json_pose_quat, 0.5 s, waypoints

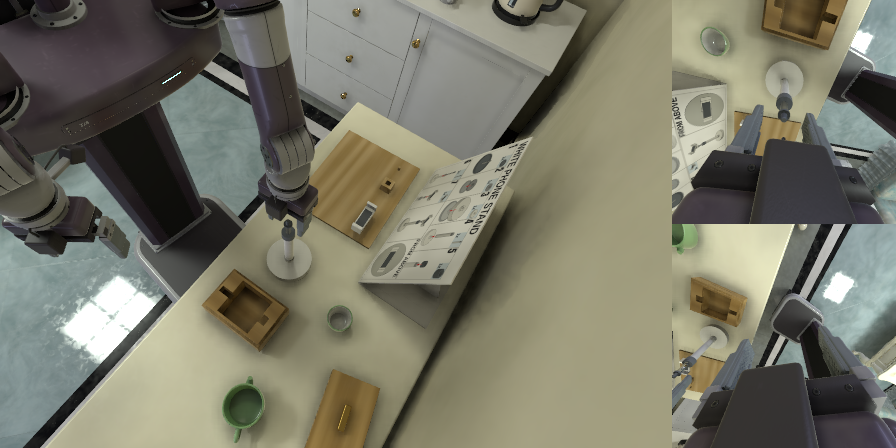R 300 -214 1094, 1 0 -100, -71 -70 -1, 94. L 452 76 1020, 0 -2 -100, -97 -23 0, 57. Base. Camera 715 -154 1694, -25 38 -89, 72 69 9
{"right": {"position": [0.300, -0.214, 1.094], "rotation": [0.002, -0.923, 0.385, -0.003], "gripper": 0.094}, "left": {"position": [0.452, 0.076, 1.020], "rotation": [0.005, 0.784, -0.621, 0.007], "gripper": 0.057}, "base": [0.000, 0.000, 0.000]}

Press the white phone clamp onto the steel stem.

{"right": {"position": [0.299, -0.214, 1.094]}, "left": {"position": [0.472, 0.154, 1.016], "rotation": [0.002, 0.781, -0.625, 0.004], "gripper": 0.056}}
